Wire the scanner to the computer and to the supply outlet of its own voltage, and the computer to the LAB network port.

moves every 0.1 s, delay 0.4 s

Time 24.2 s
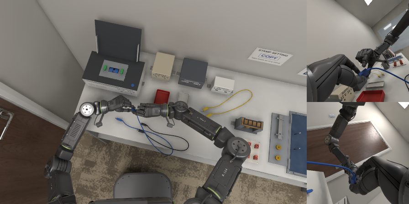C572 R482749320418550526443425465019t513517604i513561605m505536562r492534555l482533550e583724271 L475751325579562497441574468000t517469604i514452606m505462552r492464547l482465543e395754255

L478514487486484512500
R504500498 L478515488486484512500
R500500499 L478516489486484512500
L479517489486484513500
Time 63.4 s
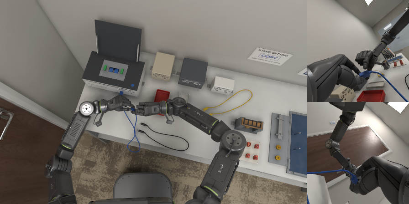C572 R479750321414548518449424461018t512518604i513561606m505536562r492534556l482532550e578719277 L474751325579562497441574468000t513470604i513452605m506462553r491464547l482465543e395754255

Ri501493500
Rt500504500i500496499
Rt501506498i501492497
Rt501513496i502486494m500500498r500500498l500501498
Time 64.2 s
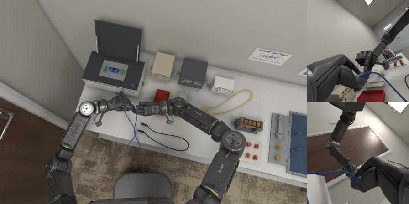C572 R479750321414549518448424461006t512524604i513550605m505536562r492534555l482532550e578719277 L474751325579562497441574468000t513470604i513452605m506462553r491464547l482465543e395754255

Ri502481492m500500497r500500498l500500498
Lt501490497i502509497
Rt504519494m500500497r500500498l500500498 Lt501488496i502511496
Lt501492498i501508498
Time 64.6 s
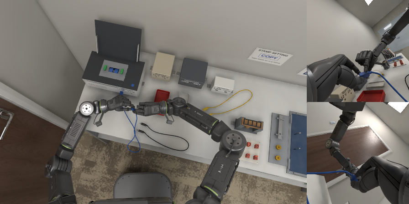C572 R479750321414549518448424461005t512525604i515549605m506537559r492534553l483533547e578719277 L474751325579562497441574468000t513470604i513452605m506462553r491464547l482465543e395754255

Rt505520493i503482492m500500498r500500498l500501498
hold
hold
Rt503519493i495482491m500501499r499501499l500501499 Lt501489497i502508497
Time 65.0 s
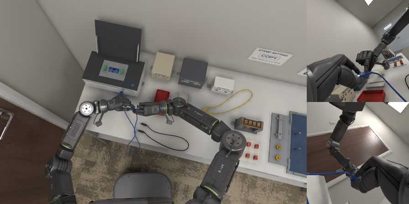C572 R479750321414549518448424461005t512525604i513549605m506537555r492533550l482533545e578719277 L474751325579562497441574468000t513470604i514452605m506462553r491464547l482465543e396754255

Lt501487496i502509496
Rt505519493i495482491 Lt501485495i502511496
Lt500487496
Rt503510497i499490496 Lt500492497i500508497
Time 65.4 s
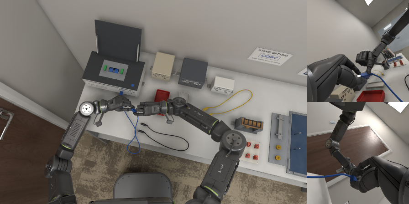C572 R479750322415549518448424461004t513525604i523546605m506537554r492533549l482534543e578719277 L474750325579562497441574468001t514471605i514453605m506462553r491464547l482465543e395754255

Rt499500500i505499500 Li501510496
Rt499500500i506500500 Lt500494498
Rt499499500i503501500 Lt501492498i502508497
Rt500499500i501502500
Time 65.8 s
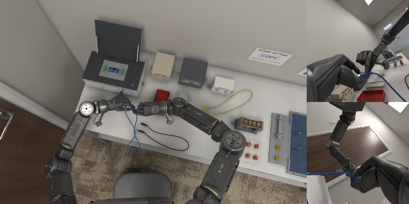C572 R479750321414548518449424461006t514524604i514548605m506538553r491534548l482535543e578719277 L474751325579562497441574467000t513469604i514451606m506462553r491464547l482465543e396754255

Rt500498500i501503500m500500501 Lt501491497
Rt500493500i498510500m500499504r500500503l500498502
Rt500494500i496510500m500500505l500499504
Rt500497500m500500505
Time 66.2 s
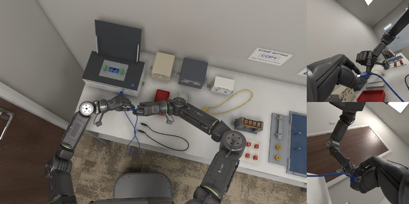C572 R479750321414549518448424461009t513522604i520550606m506538553r491534548l482535543e578719277 L474751325579562497441574468001t513471604i514453605m506462553r491464547l482465543e395754255

Ri496503500m500500505r500500504l500500502
R500500499502501501500t500501500i497501500m500499504l500500503
R500500499505501502500i497500500r500500504
R500501498508502503500r500500502
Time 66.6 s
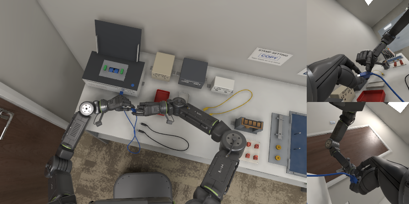C572 R479750321414549518448424461018t512517604i518558606m506537556r491534550l482533545e578719277 L474751325579562497441574468000t513470604i514452605m506462553r491464547l482465543e395754255

R500502497511503504500m500500501l501500501
R500502498511503504500
R500502498509502503500
R500501499506501502500l500500501
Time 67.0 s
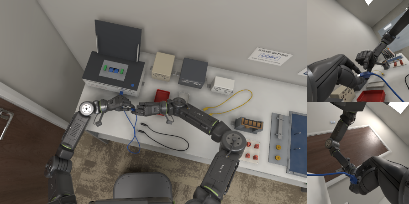C572 R479750321414547520449424459019t512517604i513561606m506536562r491534555l482533549e578720276 L474751325579562497441574468000t513470604i514452605m506462553r491464547l482465543e395754255

hold
hold
hold
Rt500505500i500494500
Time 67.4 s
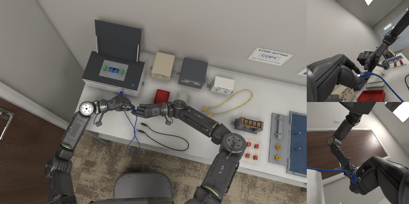C572 R479751321413541528451427452019t512517604i513561606m506536562r492534555l482533549e579723275 L474751325579562497441574468000t513470604i514452605m506462553r491464547l482465543e395754255

hold
Rt500505500i500493500
Rt500504500i500493500
Rt500504500i501493500
Rt500504500i501493499
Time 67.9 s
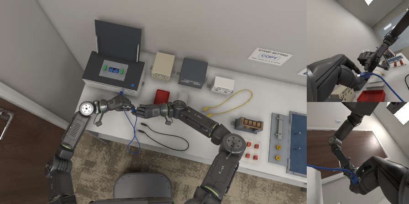C572 R479751321413539529451428451015t513520604i513558606m506536562r492534555l482533550e579724275 L474751325579562497441574468000t513470604i514452605m506462553r491464547l482465543e395754255

Rt500501500i501496499 Lt502492497i500508497
Rt501508498i502490497m500500499r500500499l500500499
Rt502515495i503484494m500500497r500500497l500500498
Rt502520492i503480491l501500498
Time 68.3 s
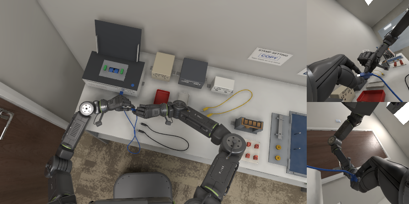C572 R479751321413539529451428451007t513524605i513551606m506536562r492534555l482533550e579724275 L474751325579562497441574468000t513470604i514452605m506462553r491464547l482465543e395754255

Rt502519493m500500497l501501498
Rt502519493i502479491m500500497r500500498l501501498
Rr500500498
Rt503520493m500500497r500500498l500500498
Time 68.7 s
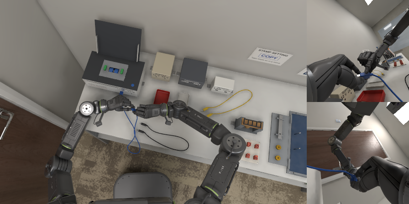C572 R479751321413539529451428451005t513525604i515550606m506536560r492534553l482533549e579724275 L474751325579562497441574468001t513471604i513452605m506462553r491464547l482465543e395754255

hold
Rm500500497r500500498l500500498
hold
hold
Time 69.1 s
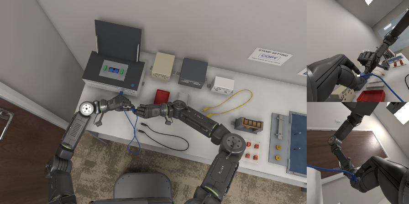C572 R479751321413539529451428451005t512526604i513549606m506536557r492534551l482534547e579724275 L474751325579562497441574468001t513471604i513452605m506462553r491464547l482465543e396754255

Rt504521493m500501499r500501498l500501498 Lt501496499i500504499
Lt501500500i500501500
Lt500501500i500499500
Lt500502500i500499500
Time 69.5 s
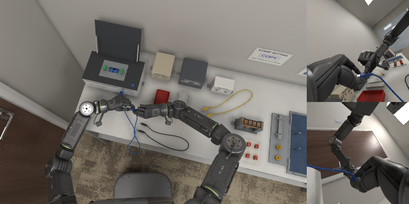C572 R479751321413539529451428451005t512526604i513549606m506536554r492534549l482534544e579724275 L474751325579562497441574468001t513471604i513452605m506462553r491464547l482465543e396754255

Ri504478490m500500499r500501499 Lt500502500i500498500
Lt500503500i499497500
Lt500503500i499495500m500500501r500500501l500500501
Lm500501504l500502502
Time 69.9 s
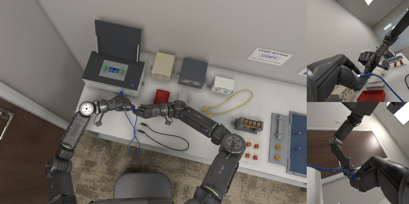C572 R479751321413539529451428451005t514526604i513550606m506537553r492535547l482535543e579724275 L474751325579562497441574468003t513472604i513451605m506462553r491464547l482465543e395754255

Lt500502500i500497500m500501503r500502505l501503503
Rt501521492 Lm500501506r500501503l500501503
Lm499500504l500500502
Lr500500502l500500501
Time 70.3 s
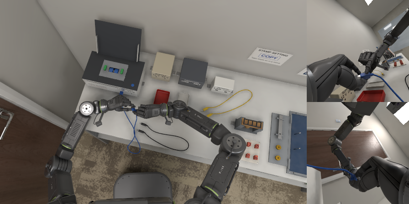C572 R479751321413539529451428451005t514526604i514549606m506537553r492536547l482535543e579724275 L474751325579562497441574468007t513475604i513448605m506462553r492464547l482465543e395754255

L498498499m500500502l500500501
L495496499m500500502l500500501
L489491499r500500502l501500501
L483486499m500500502l501500501
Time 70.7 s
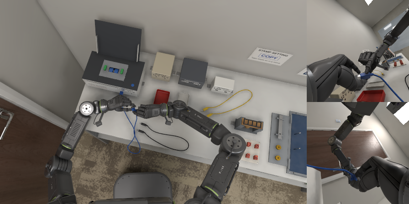C572 R479751321413539529451428451005t514526604i514549606m506537552r492536547l482535543e579724275 L474751325579562497441574468010t513476604i513445606m506464559r492465551l482467546e395754255

R503501499500502498500 L483483501503501500500r500500502l500500501
R510504501499506495500 L489483503507502501500l500500501
R519508504499510491500 L500486505513504503500l500500501
R529510508498514487500 L512490507520506505500
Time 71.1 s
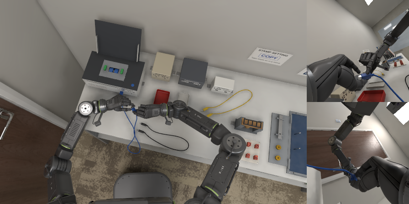C572 R479751321413539529451428451005t514526604i514549606m506537552r492536547l482535543e579724275 L472749325579562497441574468010t513477604i513445606m505464561r492466554l482467548e393753255

R535512512498516485500 L521493508525508505500l500500501e518493520
R538512514497517484500 L526496508528509506500
R537513515497517484500 L527498508528509506500
R536512515497517484500 L527499508528508506500
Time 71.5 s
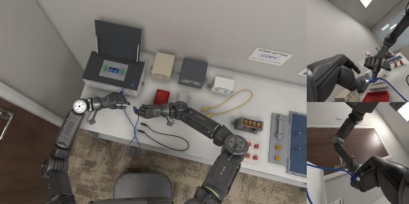C572 R484753323418545535442431455005t514526604i514549606m506537552r492536547l482535543e584721271 L469744327577563501439575477010t513477604i513445606m505464562r492466555l482467549e394751258

R535512516498517484500 L526499507528509506500
R535512517498518484500 L526500507529509506500
R534513518498518484500 L526501507529509506500
R535513519497518483500 L526501507528508505500
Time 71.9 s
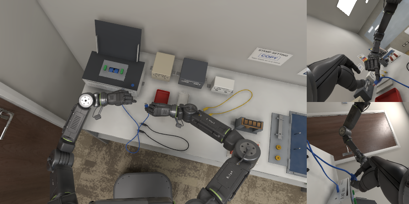C572 R497759328437561548423443472005t514526604i514549606m506537552r492536547l482535543e591715266 L478743331574566515432573509010t513477604i513445606m505464562r492466555l482467550e402749265

R534513520497517483500 L525501506528508506500
R535514521497517483500 L525502506528508506500e517489513
R535515523498517484500 L525502507528509506500e512484515
R536516525498517484500 L525503507528509506500e512484514
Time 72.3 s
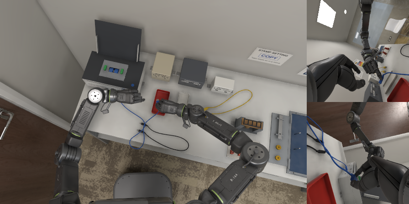C572 R509763334458571557411457488005t514526604i514549606m506537552r492536547l482535543e594710264 L486743334571564528430562536010t513477604i513445606m505464562r492466555l482467550e408747269

R537517529498515486500 L524503507528509506500
R538519533498512488500 L524503507528508506500
R533519533499509492500 L525503507528508506500
R525517530 L526503507528508506500
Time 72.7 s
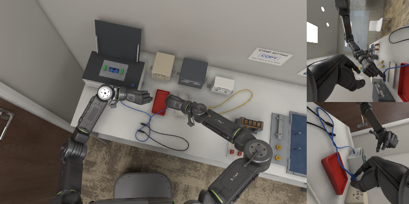C572 R522769342485579560404475509005t514526604i514549606m506537552r492536547l482535543e593702266 L495744337571558541432540561010t513477604i513445606m505464562r492466555l482467550e414743273

R515512522500502498500 L526503508528509506500
R506507511 L526504509528509505500
L526505509528509505500
L526504509528508506500
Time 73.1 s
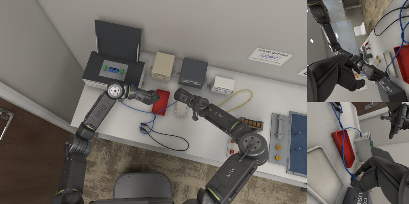C572 R536776354506581559404490525005t514526604i514550606m506537552r492536547l482535543e588699272 L504745341572547552437511577010t513477604i513445606m505464562r492466555l482467550e420740277

L523504508526507506500
L519503507521506505500e517488505
L512502505514504503500e511489505
L505501503507502501500e505492503
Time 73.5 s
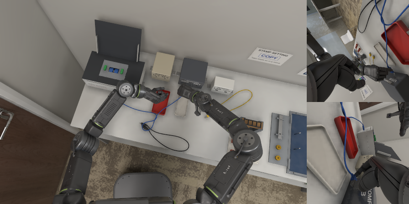C572 R540779360508581558404491526005t514526604i514550606m506537552r492536547l482535543e585702274 L514746345575533557447479582010t513477604i513445606m505464562r492466555l482467550e428737280

hold
hold
L498499498500500500500
hold
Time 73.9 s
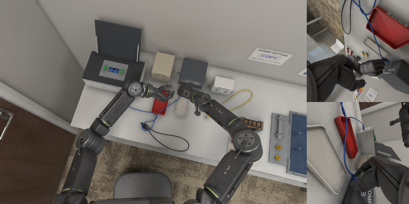C572 R540779359509581558404491526005t514526604i514550606m506537552r492536547l482535543e585702274 L522747348578522558455454577010t513477604i513445606m505464562r492466555l482467550e434733281

L499499498
hold
hold
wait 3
R500498501503499499500
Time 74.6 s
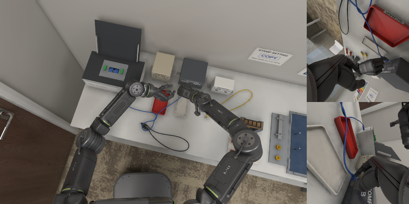C572 R540779359509581558404491526005t514526604i514550606m506537552r492536547l482535543e585702274 L522747348578521558456453576010t513477604i513445606m505464562r492466555l482467550e434732282

R501498504505499498500
R502498506505499497500
R502498506
R501498506
R500498505
R500499505
R501499504
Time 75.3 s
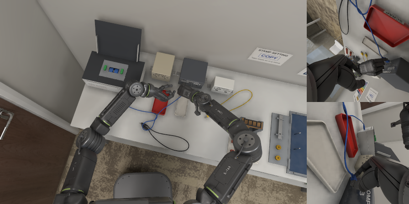C572 R541779361509578562404492525005t514526604i514550606m506537552r492536547l482535543e586704274 L522747348578521558456453576010t513477604i513445606m505464562r492466555l482467550e434732282

R500499503
hold
hold
hold
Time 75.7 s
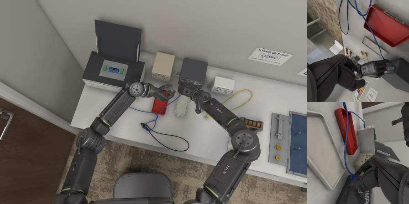C572 R541779363510577562403493525005t514526604i514550606m506537552r492536547l482535543e585704275 L522747348578521558456453576010t513477604i513445606m505464562r492466555l482467550e434732282

R500499497
R499499494
R499500494
R500500496501499499500
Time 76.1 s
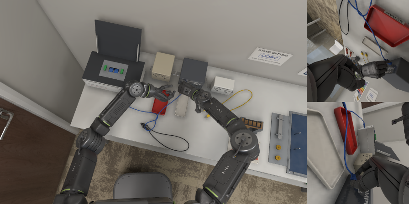C572 R541779364510578562403492525005t515526604i514550606m506537552r492536547l482535543e584704275 L522747348578521558456453576010t513477604i513445606m505464562r492466555l482467550e434732282

R500499499
R501499501
R500499504
R500499505
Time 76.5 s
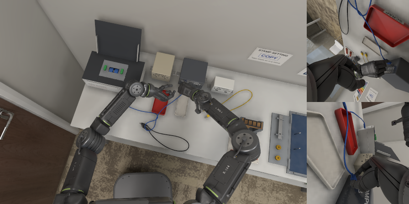C572 R541779363510577562403492525005t514526604i514550606m506537552r492536547l482535543e585704274 L523748348578521558456453576010t513477604i513445606m505464562r492466555l482467550e434732282

hold
R501499503
hold
hold
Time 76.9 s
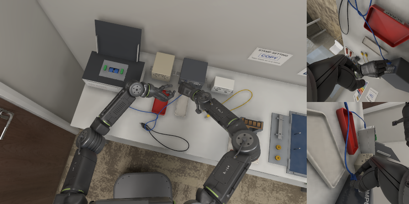C572 R542779363510577563403493524005t515526604i514550606m506537552r492536547l482535543e585704275 L522747348578521558456453576010t513477604i513445606m505464562r492466555l482467550e434732282

R500500498
R500500495500500499500
R501500494500497497500t498520492
R502499496499494494500
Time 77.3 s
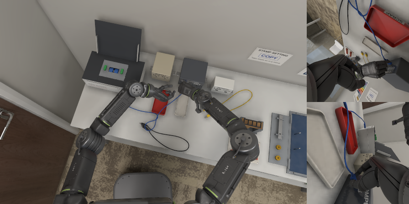C572 R542779364510577563403493524005t516526604i514550606m506537552r492536547l482535543e584704275 L522747348578521558456453576010t513477604i513445606m505464562r492466555l482467550e434732282

R501499498
R500498501
R500499504500499499500
R501498505
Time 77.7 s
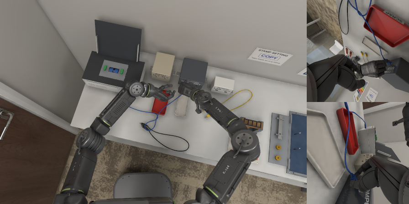C572 R542779363510577563403495522005t514526604i514550606m506537552r492536547l482535543e584703275 L523748348578521558456453576010t513477604i513445606m505464562r492466555l482467550e434732282

R501499505
hold
hold
hold
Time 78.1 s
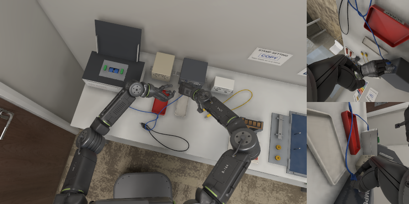C572 R542779363510577563402498518005t514526604i514550606m506537552r492536547l482535543e583702276 L522747348578521558456453576010t513477604i513445606m505464562r492466555l482467550e434732282

R500500499
R499500495
R497500495503501501500
R495500497505501503500
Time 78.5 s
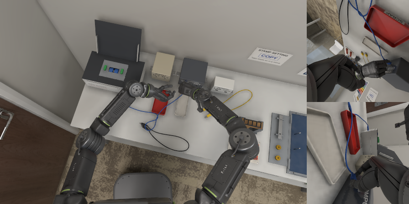C572 R542779364510577563402499518004t516527604i514550606m506537552r492536547l482535543e583702276 L522747348578521558456453576010t513477604i513445606m505464562r492466555l482467550e434732282

R496499499
R498498502
R500498504
R500499505
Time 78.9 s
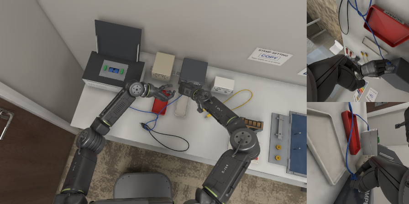C572 R542779363510576564402498519005t514526604i514550606m506537552r492536547l482535543e585704275 L523748348578521558456453576010t513477604i513445606m505464562r492466555l482467550e434732282

hold
R500500504
hold
hold
